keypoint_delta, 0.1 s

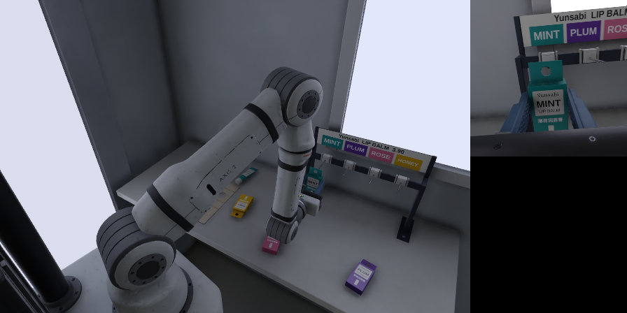R 224 615 735, 55 1 83, 83 0 -55, 45. Base. Camera 1594, -2 57 82, 100 4 0

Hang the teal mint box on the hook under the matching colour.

R504501503504500498497501503 B500500500
